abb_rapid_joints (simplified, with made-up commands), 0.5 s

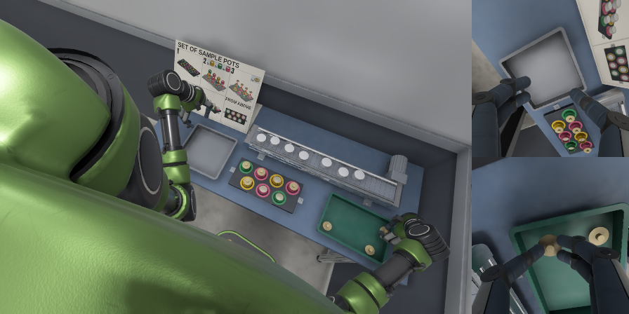R joints 25 -3 95 17 -54 154, 478 -378 57, 0 0 -100, -100 7 0, 15, tips 0 -16 144, 12 17 146, -12 16 146. L joints 41 1 115 36 -96 125, 426 430 203, 0 0 -100, 91 -42 0, 53, tips 0 35 145, 12 -34 147, -12 -35 146. Torso joints 824. Base. Camera 84 33 928, 36 23 -91, 55 -84 0
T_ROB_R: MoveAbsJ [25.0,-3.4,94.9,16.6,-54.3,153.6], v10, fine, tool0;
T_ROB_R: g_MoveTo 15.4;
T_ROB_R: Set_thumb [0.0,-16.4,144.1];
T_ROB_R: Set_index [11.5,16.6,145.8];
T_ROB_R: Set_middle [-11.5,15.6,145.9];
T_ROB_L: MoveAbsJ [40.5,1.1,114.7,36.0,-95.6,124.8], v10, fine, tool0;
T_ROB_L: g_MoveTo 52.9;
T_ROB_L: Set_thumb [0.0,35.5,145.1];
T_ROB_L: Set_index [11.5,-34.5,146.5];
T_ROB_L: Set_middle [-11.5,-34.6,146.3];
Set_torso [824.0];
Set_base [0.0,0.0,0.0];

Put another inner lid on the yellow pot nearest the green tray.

T_ROB_R: MoveAbsJ [9.3,-9.3,103.8,17.1,-57.5,153.4], v300, fine, tool0;
T_ROB_R: g_MoveTo 0.0;
T_ROB_R: Set_thumb [0.0,-7.3,140.7];
T_ROB_R: Set_index [11.5,10.4,143.8];
T_ROB_R: Set_middle [-11.5,7.8,143.6];
T_ROB_L: g_MoveTo 53.2;
T_ROB_L: Set_thumb [0.0,35.7,145.1];
T_ROB_L: Set_index [11.5,-35.3,146.6];
T_ROB_L: Set_middle [-11.5,-35.7,146.3];
Set_base [0.0,0.2,0.0];
